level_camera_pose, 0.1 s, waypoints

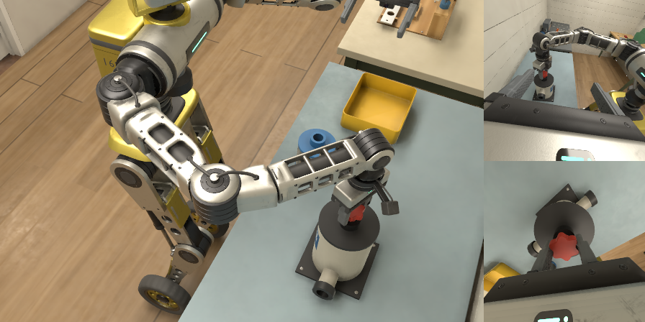R 233 906 577, 0 100 0, -78 0 -63, 44. L 269 639 866, -45 33 -83, -87 7 50, 110. Base. Camera 1114, 0 78 62, 100 0 0
R558726394500600500422500437044 L567660466455533417413507550110 B500500500

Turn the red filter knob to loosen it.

R558727394501600500457500410034
